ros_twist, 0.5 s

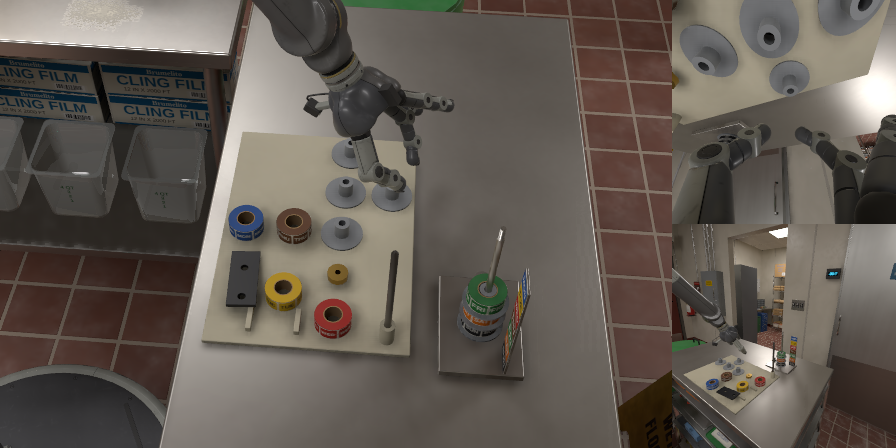R 719 -70 102, 39 -38 -84, 77 64 7, 31, tips 0 -30 175, 30 123 159, 0 25 177, -30 123 159. Base. Camera 233 -884 1137, 26 57 -78, 91 -41 1

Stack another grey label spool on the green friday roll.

twist: {linear: {x: -0.014, y: 0.045, z: -0.042}, angular: {x: 0.00, y: 0.00, z: 0.00}}
gripper: {position: 0.035}
thumb: {thumb_x: 0.000, thumb_y: -0.009, thumb_z: 0.005}
index: {index_x: 0.000, index_y: 0.007, index_z: -0.006}
middle: {middle_x: 0.000, middle_y: 0.017, middle_z: 0.003}
ring: {ring_x: 0.000, ring_y: 0.007, ring_z: -0.007}
cmd_vel: {linear: {x: 0.000, y: 0.000}, angular: {z: 0.000}}
